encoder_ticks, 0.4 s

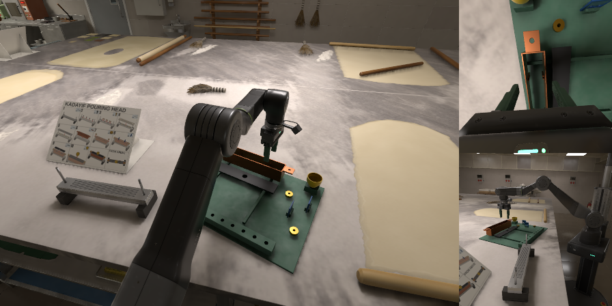R joints 70 66 28 0 86 -81, 249 -708 125, 0 0 -100, -19 98 0, 66. Torso joints 482. Base. Camera -111 -68 677, 53 -59 -61, -74 -67 0
2843,2795,2372,2046,3023,1130,66,482,0,0,2048

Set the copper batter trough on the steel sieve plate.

2831,2802,2373,2046,3014,1142,66,482,0,0,2048
